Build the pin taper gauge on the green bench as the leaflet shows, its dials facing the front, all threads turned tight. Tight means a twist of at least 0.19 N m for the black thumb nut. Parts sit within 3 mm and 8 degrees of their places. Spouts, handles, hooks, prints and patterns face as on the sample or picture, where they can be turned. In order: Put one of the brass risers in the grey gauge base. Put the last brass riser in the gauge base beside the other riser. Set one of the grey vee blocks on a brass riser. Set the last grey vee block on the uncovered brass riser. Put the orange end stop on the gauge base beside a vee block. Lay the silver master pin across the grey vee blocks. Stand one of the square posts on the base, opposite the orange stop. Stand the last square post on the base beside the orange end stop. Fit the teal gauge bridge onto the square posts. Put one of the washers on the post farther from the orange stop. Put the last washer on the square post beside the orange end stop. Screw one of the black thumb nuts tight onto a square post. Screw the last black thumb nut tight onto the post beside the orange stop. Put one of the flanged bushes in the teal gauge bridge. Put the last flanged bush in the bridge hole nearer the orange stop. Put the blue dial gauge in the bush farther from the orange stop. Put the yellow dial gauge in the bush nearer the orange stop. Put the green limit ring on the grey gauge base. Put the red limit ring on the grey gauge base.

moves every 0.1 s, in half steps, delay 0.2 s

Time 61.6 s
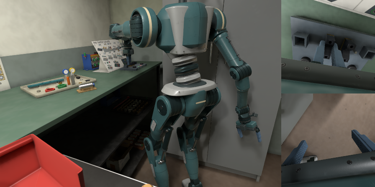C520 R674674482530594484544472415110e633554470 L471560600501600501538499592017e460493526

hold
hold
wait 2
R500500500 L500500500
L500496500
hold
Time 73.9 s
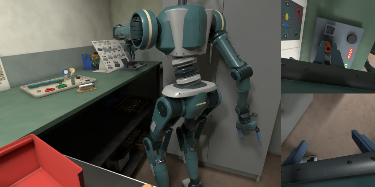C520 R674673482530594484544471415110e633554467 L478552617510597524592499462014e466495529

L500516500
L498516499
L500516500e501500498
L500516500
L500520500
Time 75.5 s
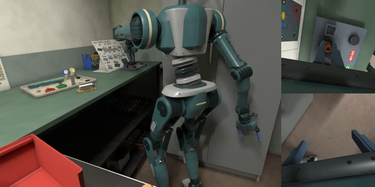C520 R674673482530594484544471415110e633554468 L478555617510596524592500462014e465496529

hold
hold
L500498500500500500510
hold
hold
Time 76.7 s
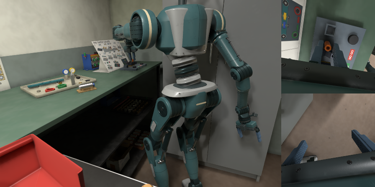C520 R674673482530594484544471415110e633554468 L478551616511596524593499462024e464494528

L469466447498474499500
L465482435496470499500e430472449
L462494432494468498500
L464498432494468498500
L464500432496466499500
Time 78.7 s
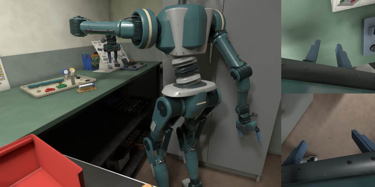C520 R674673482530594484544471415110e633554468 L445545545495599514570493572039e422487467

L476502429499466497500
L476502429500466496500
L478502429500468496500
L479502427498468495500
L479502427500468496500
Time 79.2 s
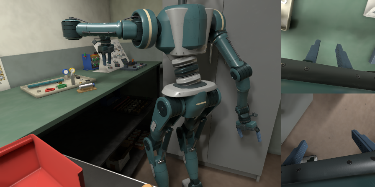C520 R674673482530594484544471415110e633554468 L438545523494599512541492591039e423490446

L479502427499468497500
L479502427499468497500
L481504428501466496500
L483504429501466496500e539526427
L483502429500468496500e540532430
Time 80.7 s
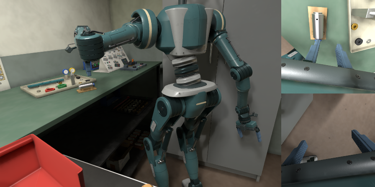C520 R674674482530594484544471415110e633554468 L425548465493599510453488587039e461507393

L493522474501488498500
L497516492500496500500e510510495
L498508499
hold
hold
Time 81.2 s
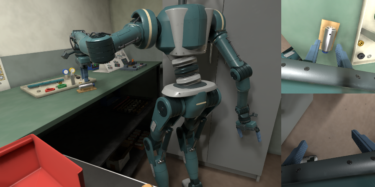C520 R674673482530594484544471415110e633554468 L423553458492599510444487582039e467509390

L501508503499500497500
L500520504
L498536506498500499500
L497544507498500499500
L498536506
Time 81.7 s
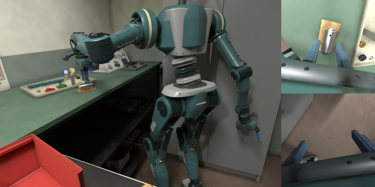C520 R674674482530594484544471415110e633554468 L423557459493599509444489582039e466508390

L499520502
L500508500
hold
hold
L500500500500500500484
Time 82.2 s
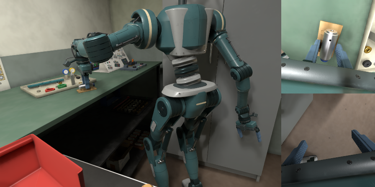C520 R674674482530594484544471415110e633554468 L423563460494599509444489582039e465508391

Le502508501
hold
hold
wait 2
L500484500500500500490
L502468505500504500500
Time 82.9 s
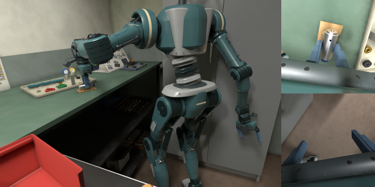C520 R674674482530594484544471415110e633554468 L423563459494599509444489582030e465509391

L511460528500514500500
L519458550498526499500
L524466565498532499500e442490533
L526478570498536499500e440494539
L526486570500536500500
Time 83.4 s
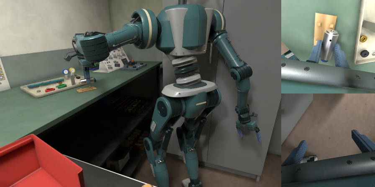C520 R674673482530594484544471415110e633554468 L425555467496600509455490589030e457507395

L525488572500536500500
L527492573498536499500
L525492572498536499500
L525492572500538500500
L526494570500538500500
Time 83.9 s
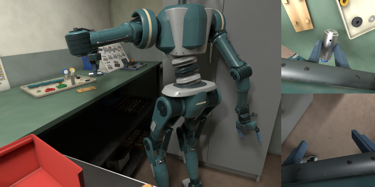C520 R674674482530594484544471415110e633554468 L433552487499600508488492599030e439501410

L526494570498536499500
L526492570498536499500
L525492572500536500500
L525492572500536500500
L524492571499536502500
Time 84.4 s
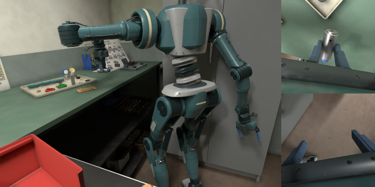C520 R674673482530594484544471415110e633554468 L440551507502600506523493597030e427494431

L524492570499536502500
L526492570500536500500
L526492570500536500500e493474583
L525492572499536502500
L524492571499536502500
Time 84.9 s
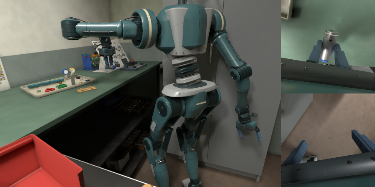C520 R674673482530594484544471415110e633554468 L446550526504600505554494584030e422487455

L526492570500536500500
L525492572499536502500
L524492571499536502500
L524492571499536502500
L524494570500536500500
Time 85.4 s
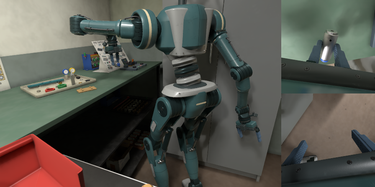C520 R674673482530594484544471415110e633554468 L453548546504600502580496560030e425484478

L526494570500536500500e529494574
L526492570499536502500e534490571
L526492570501536503500e536496568
L524492571501536503500e540500567
L524492571501538503500e545502567
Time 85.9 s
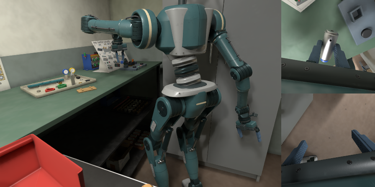C520 R674674482530594484544471415110e633554468 L460547566504600500596497529030e433483498

L525492572502538501500e548504564
L525492572502536501500e551506561
L524494571499536502500e560510562
L524498571499536502500e567510560
L525500572501536503500e574512559
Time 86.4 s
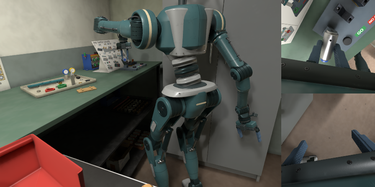C520 R674673482530594484544471415110e633554468 L467546588502600499600498491030e447484516

L524504570501536503500e583514556
L520512559502530501500
L513520544502520501500
L506518522502510501500
L500512506
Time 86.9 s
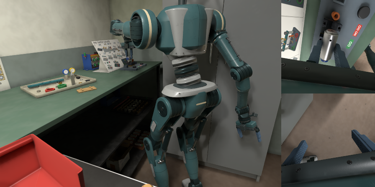C520 R674674482530594484544471415110e633554468 L473549604501600499593499463030e468490530

hold
hold
hold
hold
L501498498
L503498499501502503500
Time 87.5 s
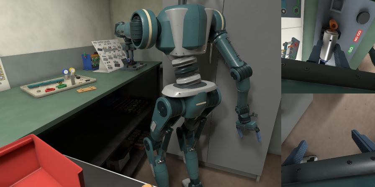C520 R674673482530594484544471415110e633554468 L473551605501600499592499462030e469491530

L503500499502502505500
L501504498503500503500
L498506499
L498508499
L502508501
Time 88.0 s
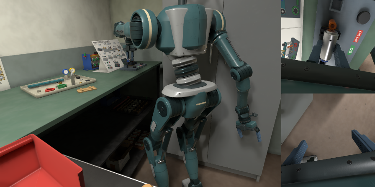C520 R674673482530594484544471415110e633554468 L473553605499600501592502461030e467491530

L502506501
L500502500
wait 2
L501502498
L501504498
L501506498
hold
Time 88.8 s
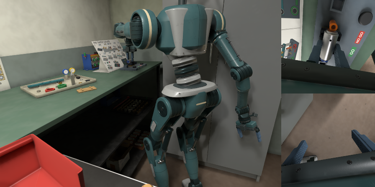C520 R674674482530594484544471415110e633554468 L473554605499600501592502461030e467492530

hold
L500498500
hold
hold
hold
L500500500500500500510
L500500500500500500508
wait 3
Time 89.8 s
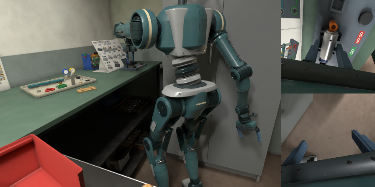C520 R674673482530594484544471415110e633554468 L473554605499600501592502461038e468492530

hold
L500488500
L500474496
L491454484500496500500
L481442467500492500491
L464450443500486500500
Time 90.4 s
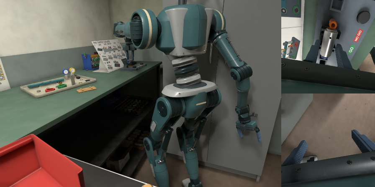C520 R674674482530594484544471415110e633554468 L472547603499600501593502463038e465489529

L453470422500482500500e408464432
L447484411498478499500
L447490406498478499500
L446492408498478499500
L446496408498478499500
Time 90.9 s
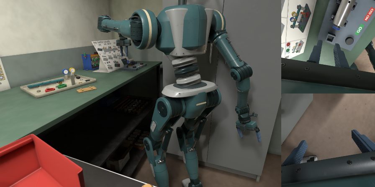C520 R674674482530594484544471415110e633554468 L459540581498600501598502480029e442481510

L446496408498476499500
L446496408500478500500e450496408
L446496408500478500500e458494404
L448496409498478499500
L448496409498478499500
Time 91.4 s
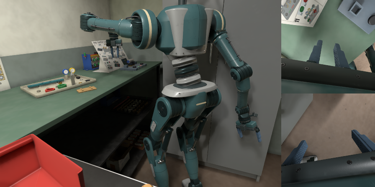C520 R674674482530594484544471415110e633554468 L445538556498600501600502502029e427480485

L447496411498478499500
L447496411498478499500
L445494410498478499500
L447494411500478500500
L447496411500478500500
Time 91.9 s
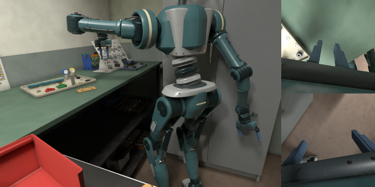C520 R674674482530594484544471415110e633554468 L432537533499600500598501521029e422484459

L448496409498478499500
L447494411498478499500
L447494411500478500500
L447496411500478500500
L448496409500478500500
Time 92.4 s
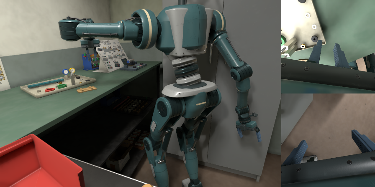C520 R674673482530594484544471415110e633554468 L417536508499600500591501540029e425492435

L445496410498478499500
L447500411498478499500e529530447
L448506413500480500500e530530451
L456514427500482500500e525526463
L466520444500486500500
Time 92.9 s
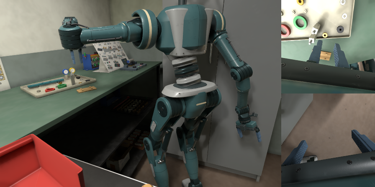C520 R674673482530594484544471415110e633554468 L403535484500600500581500558029e433500418

L482520469499492502500
L494516489
L500510500
hold
hold
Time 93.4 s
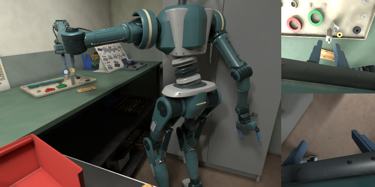C520 R674674482530594484544471415110e633554468 L398540476499600500577500564029e437502414

hold
L501506503499502497500
L501516503499504497500
L501532503
L499548502
L500554500
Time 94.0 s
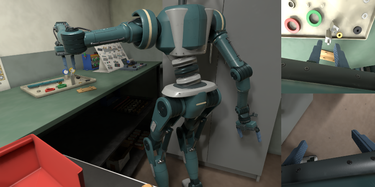C520 R674674482530594484544471415110e633554468 L398544476500600499578500562029e437502414

L500550500
L500536500
L500520500
hold
hold
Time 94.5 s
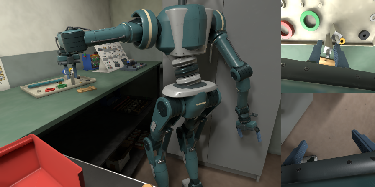C520 R674673482530594484544471415110e633554468 L398555476500600499578500562029e437502413

L500500500501502498480
hold
L499500502500500500500
hold
hold
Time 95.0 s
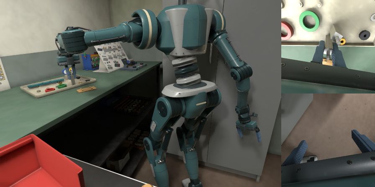C520 R674674482530594484544471415110e633554468 L398555476501600500579500562017e437502413

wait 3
L500484500
L502466501e499506502
L505440504e495504507
L510420513500504500500e490498513
L519418533500510500500
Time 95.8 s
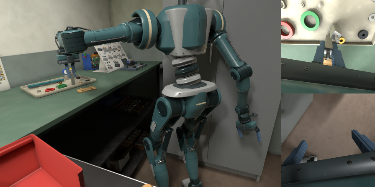C520 R674674482530594484544471415110e633554467 L399548477501600500579499562017e437502413

L533426554500516500500
L544448569500520500500
L550470580500522500500
L554488588500524500500
L555498590500526500500
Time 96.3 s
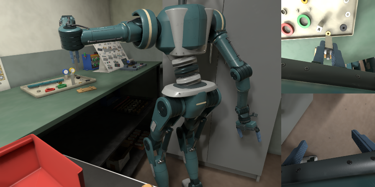C520 R674674482530594484544471415110e633554468 L407532490501600500586499551017e430496424

L554504588500526500500
L554506588500524500500
L554506588500524500500
L556506588501524498500e487468578
L555506590501526498500e492464587
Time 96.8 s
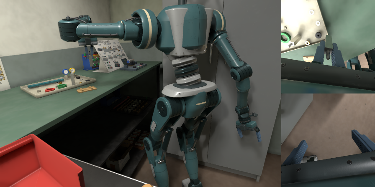C520 R674673482530594484544471415110e633554468 L421532514500600499596500530017e423488443

L553506589502526501500
L554506588502524501500
L554506588500524500500
L556506588500526500500
L556506588500526500500
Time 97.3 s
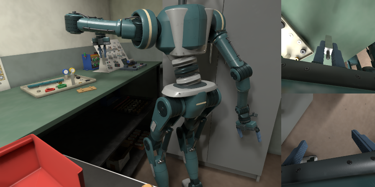C520 R674673482530594484544471415110e633554468 L436534538501600499600499506017e423481468

L554506588502524501500
L554506588502524501500e535488591
L553506589500524500500
L554506588500524500500
L554514588502526501500
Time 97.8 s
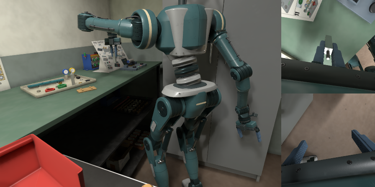C520 R674673482530594484544471415110e633554468 L451537563500600499598500482017e432479494

L551518584502524501500
L540526567500518500500
L527530545500512500500
L513524522503506499500
L502514505
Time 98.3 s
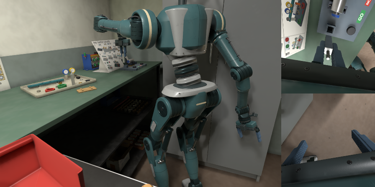C520 R674674482530594484544471415110e633554468 L464542584500600498593499463017e445483514

L498504499e500494500
hold
hold
hold
hold
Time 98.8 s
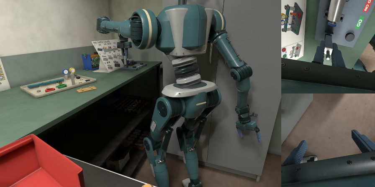C520 R674674482530594484544471415110e633554468 L465545586500600499592499461017e445483514

L499500497500502500500
L499502497
L501506498
L500510500
L500512500
L500510500
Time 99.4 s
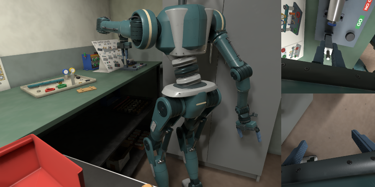C520 R674674482530594484544471415110e633554468 L465547585500600499592499461017e445484514

L500510500
L500514500
L500518500
L501518498
L501520498
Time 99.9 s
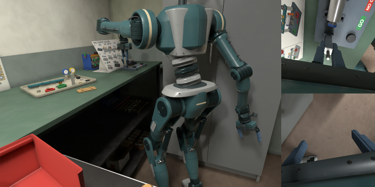C520 R674674482530594484544471415110e633554468 L465548586500600500592500461017e445485514

L500522500
L500522500
L501522498
L501522498
L500522500
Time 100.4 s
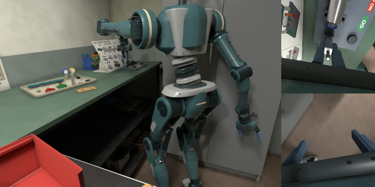C520 R674674482530594484544471415110e633554468 L465551585500600500592500461017e445487514

L500526500
L500530500
L499502502
hold
hold
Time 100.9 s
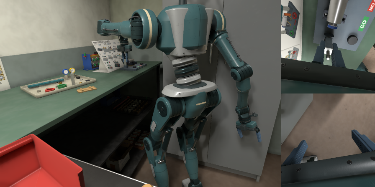C520 R674674482530594484544471415110e633554468 L465551586500600499592499461017e445487514

L500502500
hold
hold
L501498498
L501496498
hold
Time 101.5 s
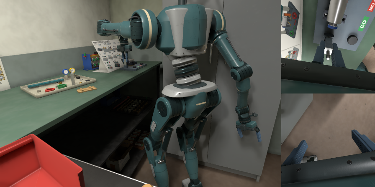C520 R674673482530594484544471415110e633554468 L465551586500600499592500461017e445487514

hold
L500496500500500500510
L500496500500500500509
hold
hold
L500502500
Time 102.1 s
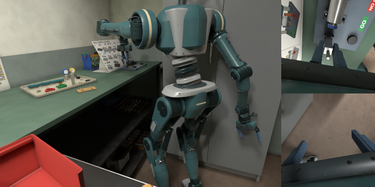C520 R674673482530594484544471415110e633554468 L465551585500600500592500461026e445487514

hold
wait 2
L500484500
L500464500
L499440497
L495426492499498502503
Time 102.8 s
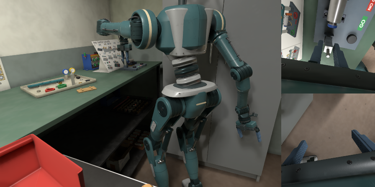C520 R674674482530594484544471415110e633554468 L465546585500600500592500461026e445485514

L475434465499492502500e476464467
L453454434500486500500e452468436
L440476417499482497500
L440490412498482499500
L440498412500480500500
